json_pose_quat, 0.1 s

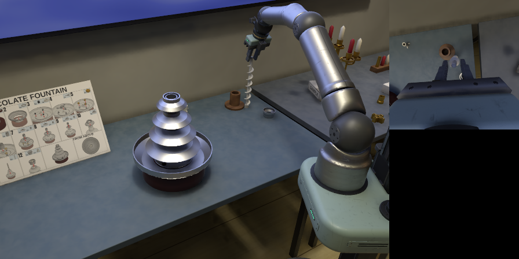R 218 -736 263, 15 -30 -94, -89 -46 0, 30. Base. Camera 476 828 874, 0 -84 -54, -100 -1 1
{"arm": {"position": [0.218, -0.736, 0.263], "rotation": [0.088, 0.841, -0.514, 0.145], "gripper": 0.030}, "base": [0.000, 0.000, 0.000]}

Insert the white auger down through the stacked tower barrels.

{"arm": {"position": [0.218, -0.736, 0.260], "rotation": [0.088, 0.840, -0.514, 0.146]}}
